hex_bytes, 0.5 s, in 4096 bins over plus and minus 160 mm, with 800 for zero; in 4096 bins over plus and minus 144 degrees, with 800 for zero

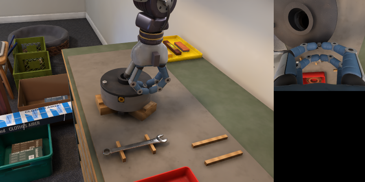R 44 376 562, -1 100 0, 96 1 28, 10, tips 18 -13 131, 18 13 131, -18 7 131, -18 -7 131. Base. Camera 483, 2 56 83, 100 -4 0

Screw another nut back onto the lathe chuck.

8708BD8018027FF4ACE068007F88018008238018008418098007C6802800800800
